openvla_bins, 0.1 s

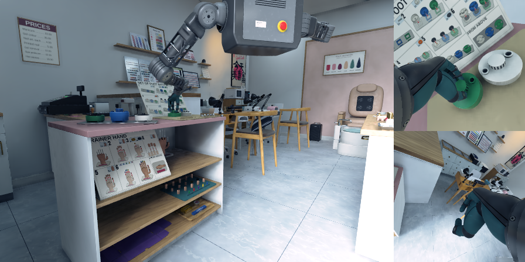R 476 -576 1546, 0 99 15, -24 -15 96, 11, tips 17 29 107, 17 65 108, 7 44 74, -10 40 66. L -165 -148 1479, -1 99 13, 70 10 -71, 28, tips 16 -23 125, 25 -67 126, 5 -67 125, -10 -40 59. Base. Camera 916, 0 -99 -15

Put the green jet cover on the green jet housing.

128 128 128 128 128 128 29 128 128 128 128 128 128 128 128 128 128 128 128 128 124 127 128 128 128 37 128 128 128 128 128 128 128 128 128 128 128 128 128 128 128
